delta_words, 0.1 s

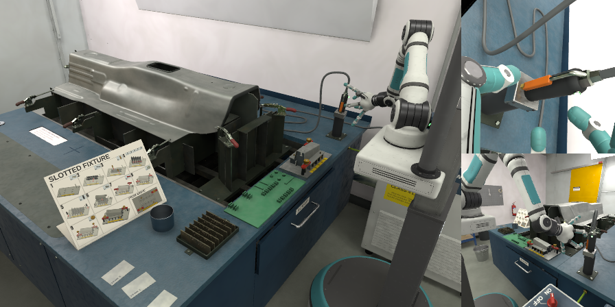R 670 748 1842, -51 42 75, 83 0 56, 67, tips 0 -41 146, 113 -37 129, 25 33 146, -25 34 147, -113 -37 129. Base. Camera 996, 0 50 87, 100 0 0

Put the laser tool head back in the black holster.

R left 1 up 7 near 16 ccw 1 open 1t500500500i499501501m500500500r500500500l500500500 B500500500
